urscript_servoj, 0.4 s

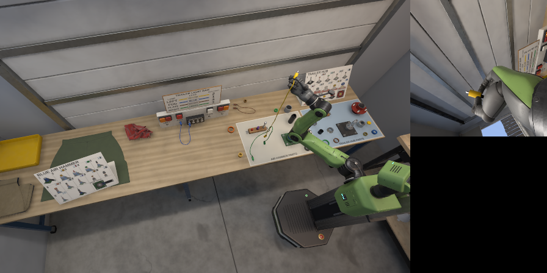R joints 88 47 101 -83 153, 435 -541 804, 63 -25 74, 27 -83 -50, 2, tips 19 34 106, 18 58 107, 6 46 62, -10 43 56. Torso joints 637. Base. Camera 963 127 1600, -7 -46 -89, -99 14 0
servoj([1.5364, 0.8172, 1.7629, -1.4439, 2.6756])
rq_move(249)
set_thumb([0.019, 0.034, 0.106])
set_index([0.018, 0.058, 0.107])
set_middle([0.006, 0.046, 0.062])
set_ring([-0.010, 0.043, 0.056])
set_torso([0.637])
set_base([0.000, 0.000, 0.0000])

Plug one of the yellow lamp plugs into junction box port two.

servoj([1.5378, 0.8155, 1.7626, -1.4447, 2.6741])
rq_move(255)
set_thumb([0.021, 0.051, 0.096])
set_index([0.022, 0.043, 0.098])
set_ring([-0.010, 0.042, 0.056])
set_base([0.000, 0.000, -0.0001])
